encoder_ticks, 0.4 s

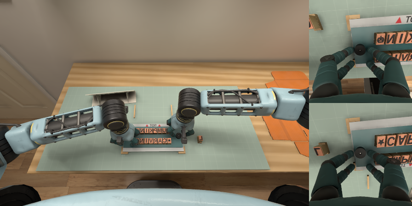R joints 70 39 -101 116 66 -76 -5, 355 -104 845, -1 0 -100, 6 100 0, 29, tips 18 -22 131, 19 23 131, -19 22 131, -19 -22 131. L joints 41 43 -75 125 50 -93 162, 317 114 846, 0 0 -100, -7 -100 0, 29, tips 19 23 131, 19 -23 132, -19 -22 131, -19 22 131. Torso joints 744. Base. Head 0 57. Camera 123 0 1431, 54 0 -84, 0 -100 0
2850,2497,895,3369,2794,1182,1990,29,18,-22,131,19,23,131,-19,22,131,-19,-22,131,2510,2538,1198,3467,2614,994,3890,29,19,23,131,19,-23,132,-19,-22,131,-19,22,131,744,0,0,2048,2048,2700

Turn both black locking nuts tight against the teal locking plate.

2849,2497,895,3369,2794,1182,1990,29,18,-22,131,19,22,131,-19,21,131,-19,-21,131,2508,2544,1197,3471,2613,997,3888,29,19,22,132,19,-22,131,-19,-22,131,-19,22,131,744,0,0,2048,2048,2700
